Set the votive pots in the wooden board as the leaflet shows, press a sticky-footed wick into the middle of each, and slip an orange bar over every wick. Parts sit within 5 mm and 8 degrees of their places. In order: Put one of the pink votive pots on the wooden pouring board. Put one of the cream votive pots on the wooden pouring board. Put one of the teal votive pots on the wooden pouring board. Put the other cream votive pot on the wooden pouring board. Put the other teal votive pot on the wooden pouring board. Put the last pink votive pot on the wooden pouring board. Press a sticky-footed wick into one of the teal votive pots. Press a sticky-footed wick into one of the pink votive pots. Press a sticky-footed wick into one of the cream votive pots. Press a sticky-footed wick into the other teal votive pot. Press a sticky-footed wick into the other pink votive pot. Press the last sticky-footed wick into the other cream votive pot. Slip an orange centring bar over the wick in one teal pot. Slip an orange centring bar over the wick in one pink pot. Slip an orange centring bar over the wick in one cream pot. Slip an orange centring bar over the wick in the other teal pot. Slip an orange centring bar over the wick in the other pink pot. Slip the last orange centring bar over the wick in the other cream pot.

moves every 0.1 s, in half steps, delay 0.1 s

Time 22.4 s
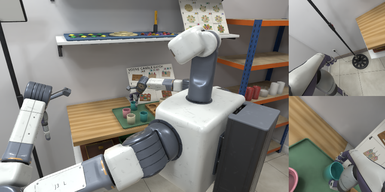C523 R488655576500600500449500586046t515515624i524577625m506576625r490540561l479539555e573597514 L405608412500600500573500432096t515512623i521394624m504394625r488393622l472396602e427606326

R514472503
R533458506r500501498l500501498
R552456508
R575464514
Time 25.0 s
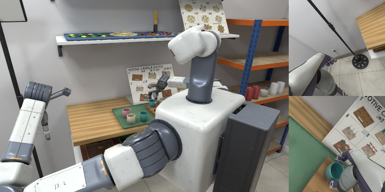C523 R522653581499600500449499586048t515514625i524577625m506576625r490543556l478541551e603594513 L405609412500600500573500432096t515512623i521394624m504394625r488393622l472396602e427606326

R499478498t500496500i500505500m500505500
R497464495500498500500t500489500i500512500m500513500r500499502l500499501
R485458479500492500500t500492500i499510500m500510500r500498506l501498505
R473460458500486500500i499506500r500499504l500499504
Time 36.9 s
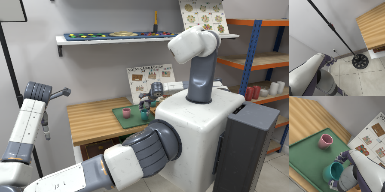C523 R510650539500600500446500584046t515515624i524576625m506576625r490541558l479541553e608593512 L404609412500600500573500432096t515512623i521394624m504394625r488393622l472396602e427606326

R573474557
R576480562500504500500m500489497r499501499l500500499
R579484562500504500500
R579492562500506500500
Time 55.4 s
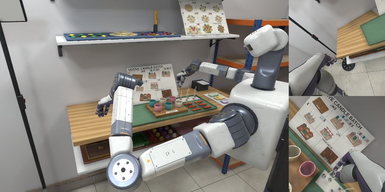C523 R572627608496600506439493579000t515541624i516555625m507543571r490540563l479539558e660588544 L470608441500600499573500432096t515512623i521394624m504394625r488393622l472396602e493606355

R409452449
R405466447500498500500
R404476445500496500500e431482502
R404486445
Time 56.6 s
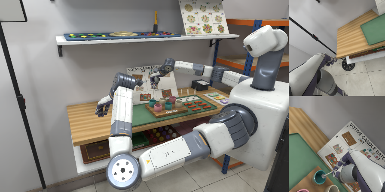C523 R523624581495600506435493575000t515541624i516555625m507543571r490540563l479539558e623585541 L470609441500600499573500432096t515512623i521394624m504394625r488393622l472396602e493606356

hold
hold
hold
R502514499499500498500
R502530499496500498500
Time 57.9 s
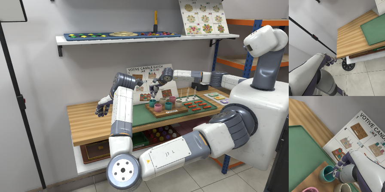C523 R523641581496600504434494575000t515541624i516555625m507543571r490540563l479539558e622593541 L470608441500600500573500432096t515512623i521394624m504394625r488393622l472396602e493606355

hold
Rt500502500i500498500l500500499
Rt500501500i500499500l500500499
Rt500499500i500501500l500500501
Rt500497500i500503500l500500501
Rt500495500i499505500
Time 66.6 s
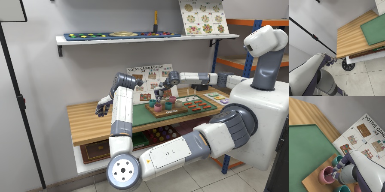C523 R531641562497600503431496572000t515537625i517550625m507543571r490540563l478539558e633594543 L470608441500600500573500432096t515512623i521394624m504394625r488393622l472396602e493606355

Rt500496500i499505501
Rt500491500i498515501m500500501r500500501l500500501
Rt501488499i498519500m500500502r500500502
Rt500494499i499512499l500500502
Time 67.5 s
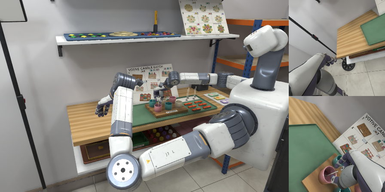C523 R531642562498600503431496572012t515528624i515566626m507543574r490540566l479539559e633594543 L470608441500600500573500432096t515512623i521394624m504394625r488393622l472396602e493606355

R511458509500502500500
R531456527500504500500
R554464550500508500500
R573476567501508502500
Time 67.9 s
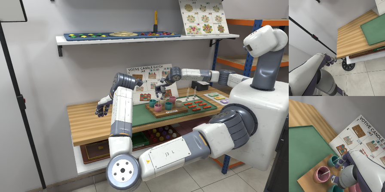C523 R535634565498600503432496573011t515528624i515566625m507543574r490540566l479539559e635591544 L470609441500600500573500432096t515512623i521394624m504394625r488393622l472396602e493606355

R583486579501508502500
R586494579501508502500
R586498579500508500500
R585500577500508500500
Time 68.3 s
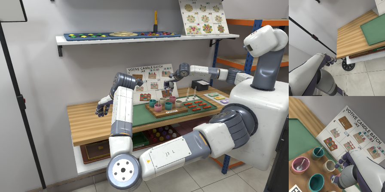C523 R554631583497600504437495578011t515528624i515566625m507543574r490540566l479539559e653589545 L470608441500600500573500432096t515512623i521394624m504394625r488393622l472396602e493606355

R586500579501508502500
R586500579501508502500
R586502579500508500500e550490492
R585502577500508500500
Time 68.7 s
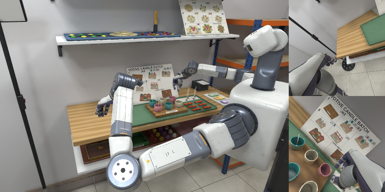C523 R572631599497600504442494581011t515528624i515566625m507543574r490540566l479539559e664588544 L470608441500600500573500432096t515512623i521394624m504394625r488393622l472396602e493606355

R584504576503508501500
R582508573503508501500
R571512565501506502500
R559516554500506500500
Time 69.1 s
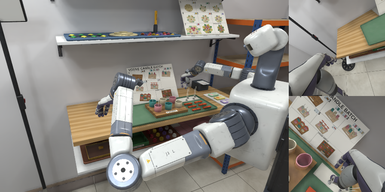C523 R588633613496600505446493584011t515528624i515566625m507543574r490540566l479539559e671588542 L470609441500600500573500432096t515512623i521394624m504394625r488393622l472396602e493606355

R542520539
R526520523
R514516513
hold
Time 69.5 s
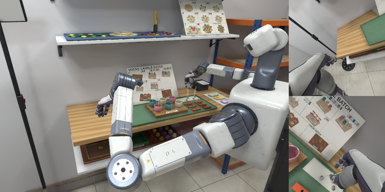C523 R595636619497600505447494585011t515528624i515566625m507543574r490540566l479539559e672589542 L470609441500600500573500432096t515512623i521394624m504394625r488393622l472396602e493606355

hold
hold
hold
R499518498t500505500i500495500
R499534498501500502500
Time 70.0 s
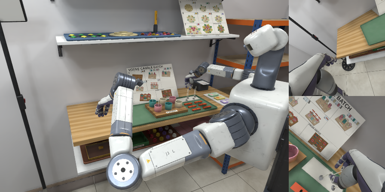C523 R595638619497600506447493585010t515529624i515565626m507543574r490540566l479539559e672589542 L470608441500600500573500432096t515512623i521394624m504394625r488393622l472396602e493606355

R499534498i501495500
R500522500t500504500i501494500
Rt500504500
R500504500t499504500i500494500
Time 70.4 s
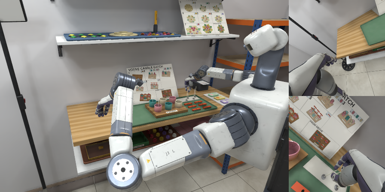C523 R595643619496600506447493585002t515534624i516558626m507543574r490540566l479539559e672591541 L470608441500600500573500432096t515512623i521394624m504394625r488393622l472396602e493606355

Rt499504500i500494500
Rt500504500i501494500
Rt500505500i500499499
Rt501502499i501496499
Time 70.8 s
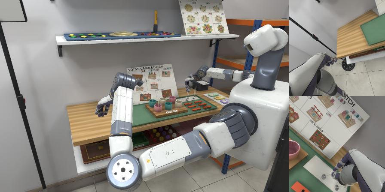C523 R595643619496600506447493585000t515538625i517553626m507543574r490540566l479539559e672591541 L470608441500600500573500432096t515512623i521394624m504394625r488393622l472396602e493606355

Rt501502499m500500499r500500499l500500499
R497490499i501494499m500500498r500500498
R493472497t500502499m500500497l500500498
R480454489i500497499
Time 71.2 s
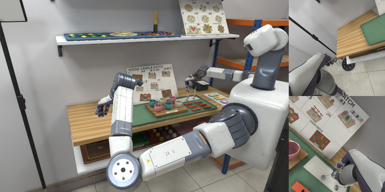C523 R594641619496600506447493585000t515537625i517552626m507543572r490540564l479539558e672590541 L470608441500600499573500432096t515512623i521394624m504394625r488393622l472396602e493606355

R465446478
R444442468500498500500
R427446458
R412452449500498500500
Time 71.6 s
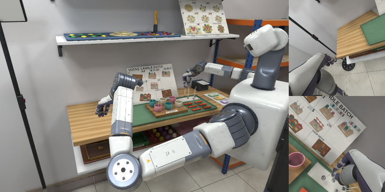C523 R584629613496600506447493584000t515537624i516552626m507543571r490540564l479539557e668588543 L470608441500600499573500432096t515512623i521394624m504394625r488393622l472396602e493606355

R404462445500498500500
R401474444499496498500
R400482443e434490507
R404490445e435486504
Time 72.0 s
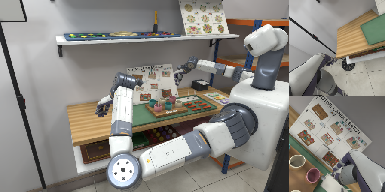C523 R564623602496600505445493583000t515537624i516552626m507543571r490540564l479539557e655586545 L470608441500600499573500432096t515512623i521394624m504394625r488393622l472396602e493606355

R407494445500498500500e431492502
R418502452
R431512460500498500500
R449518472
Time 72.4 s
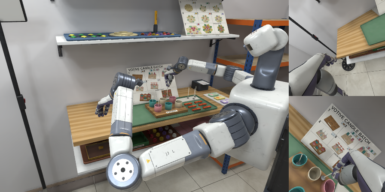C523 R547623592496600506444493583000t515537624i516552626m507543571r490540564l479539557e642585545 L470609441500600499573500432096t515512623i521394624m504394625r488393622l472396602e493606355

R469520483
R484516491
hold
hold
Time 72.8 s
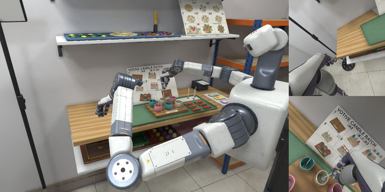C523 R542627590496600506444493583000t515538624i516552626m507543571r490540564l479539557e638587545 L470608441500600499573500432096t515512623i521394624m504394625r488393622l472396602e493606355

hold
R499514498504500502500
R497530499505500504500
R497546499
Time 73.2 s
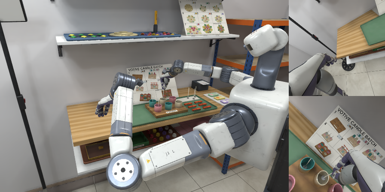C523 R542629589495600508444491582000t515538624i516552626m507543571r490540564l479539557e639588545 L470608441500600500573500432096t515512623i521394624m504394625r488393622l472396602e493606355

R501552502
R500550500
R500542500
R500528500
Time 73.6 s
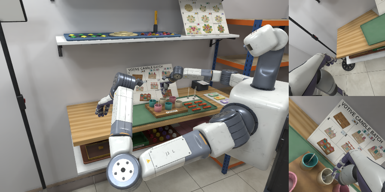C523 R542639590495600508444491582000t515538624i516552626m507543571r490540564l479539557e639592544 L470608441500600500573500432096t515512623i521394624m504394625r488393622l472396602e493606355

R500518500
R500508500
hold
hold
Rt500501500i500499500
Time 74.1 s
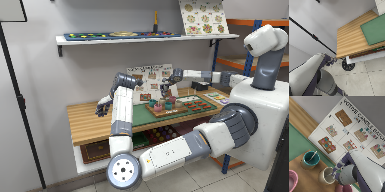C523 R542641590495600508444490582000t515538624i516552626m507543571r490540564l479539557e639593544 L470608441500600500573500432096t515512623i521394624m504394625r488393622l472396602e493606355

Rt500499500i500499500
Rt500498500i500502500
Rt500496500i499504500
Rt500489500i498515500m500500501r500500501l500500501
Rt500491500i498513499m500500502
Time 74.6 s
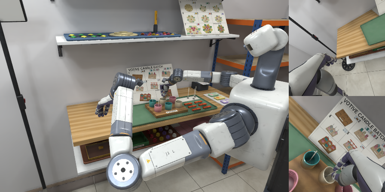C523 R542641590495600508444491582003t515533624i516557626m507543571r490540564l479539557e639593544 L470609441500600500573500432096t515512623i521394624m504394625r488393622l472396602e493606355

Rt500496500i499508499r500500502l500500502
Ri500502500m500500502
R500490500
R500472500
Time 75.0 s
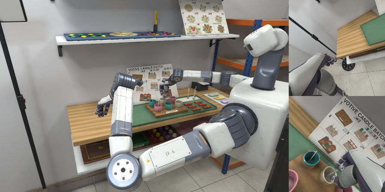C523 R542641590495600508444491582011t515528624i515566625m507543574r490540566l479539559e639593544 L470608441500600500573500432096t515512623i521394624m504394625r488393622l472396602e493606355

R511458509
R530456523500502500500
R557466541499504498500
R576476554499504498500
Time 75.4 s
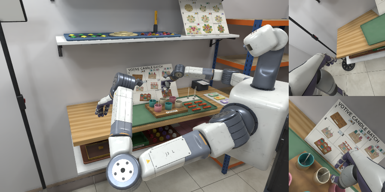C523 R548633594495600508445491583011t515529624i515566626m507543574r490540566l479539559e644589545 L470609441500600500573500432096t515512623i521394624m504394625r488393622l472396602e493606355

R588486564500504500500
R591492566500504500500
R590498564
R590500564499504498500
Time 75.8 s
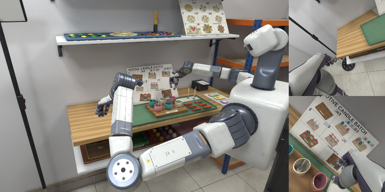C523 R566631607496600508447491585011t515529624i515566626m507543574r490540566l479539559e656588545 L470608441500600500573500432096t515512623i521394624m504394625r488393622l472396602e493606355

R590502564
R591500566498504501500
R589504565498504501500
R586508562500504500500
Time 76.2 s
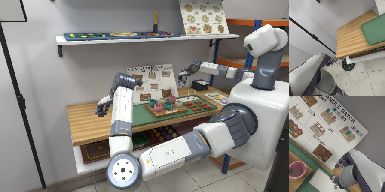C523 R585631620496600507450492586011t515529624i515566626m507543574r490540566l479539559e664588544 L470608441500600500573500432096t515512623i521394624m504394625r488393622l472396602e493606355

R573514554499504498500
R559516544
R543518531
R528520520
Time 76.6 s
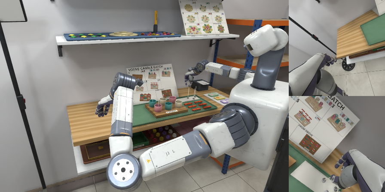C523 R598634629496600506451493587011t515529624i515566626m507543574r490540566l479539559e666589543 L470609441500600500573500432096t515512623i521394624m504394625r488393622l472396602e493606355

R514516510
R505508504
hold
hold
